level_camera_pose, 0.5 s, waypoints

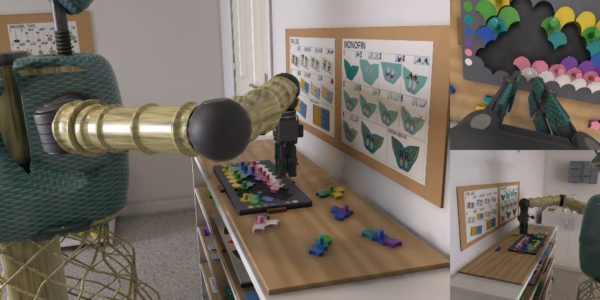R 152 402 1270, 0 100 0, -10 0 100, 27. Base. Camera 479, -1 26 97, 100 5 0
R538601567500600500490500600027 B500500500

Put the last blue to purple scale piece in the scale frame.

R561599527499600500492500600030
